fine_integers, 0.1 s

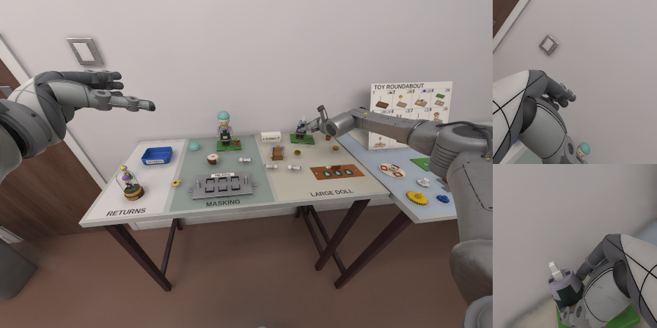R 881 -395 69, 59 56 -58, 67 -74 -3, 20, tips 14 24 134, 16 72 135, 7 49 67, -11 47 60. L 485 157 377, 68 -71 -17, -73 -67 -12, 104, tips 9 10 133, 25 -112 135, 7 -113 135, -11 -113 131. Base. Camera 139 -11 464, 77 -10 -62, -13 -99 0
88133,-39468,6861,-23551,-8897,-11992,2042,1416,2368,13402,1630,7169,13547,713,4892,6747,-1077,4666,6029,48518,15652,37688,18951,-9540,16777,10370,877,987,13310,2491,-11248,13484,650,-11252,13532,-1137,-11318,13131,0,0,0

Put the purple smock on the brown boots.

88119,-39479,6732,-23564,-8892,-11953,2188,1418,2285,13404,1612,7264,13544,713,4819,6815,-1076,4674,6032,48566,15634,37679,18943,-9534,16786,10370,877,987,13311,2492,-11248,13484,650,-11252,13532,-1137,-11318,13131,8,-16,-1
